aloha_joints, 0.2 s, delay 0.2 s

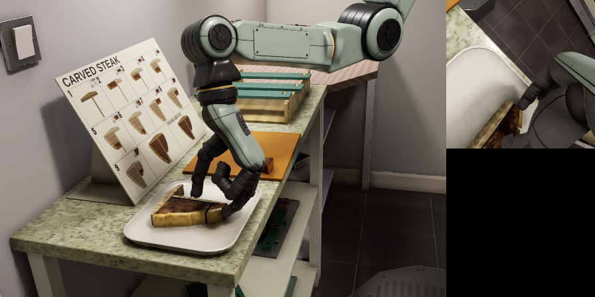R joints -50 28 74 16 -99 -134, 441 473 46, 44 25 -86, -89 2 -45, 25, tips 19 25 149, 20 87 150, 8 52 83, -13 49 75. Torso joints 697. Camera 156 1116 437, 35 -85 -39, -93 -35 -7
[-0.866, 0.488, 1.293, 0.286, -1.726, -2.342, 0.22, 0.019, 0.025, 0.149, 0.020, 0.087, 0.150, 0.008, 0.052, 0.083, -0.013, 0.049, 0.075, 0.697]

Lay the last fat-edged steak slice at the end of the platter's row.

[-0.859, 0.497, 1.278, 0.285, -1.721, -2.351, 0.24, 0.020, 0.024, 0.149, 0.020, 0.089, 0.150, 0.008, 0.052, 0.088, -0.013, 0.049, 0.080, 0.697]
